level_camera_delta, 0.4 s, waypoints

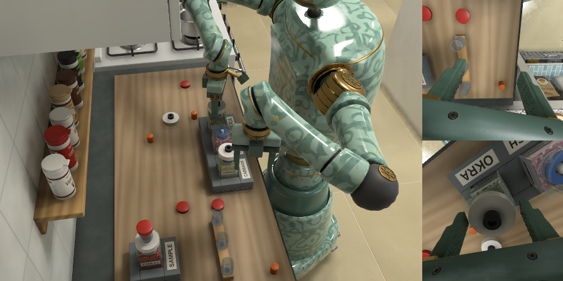R 18 894 1038, 0 100 0, -17 0 -99, 70. L 105 796 695, 1 100 0, 100 -1 -8, 70. Base. Camera 1037, 0 71 70, 100 0 0

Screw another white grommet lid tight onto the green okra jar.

R499500500500500500483 L500500500 B500500500
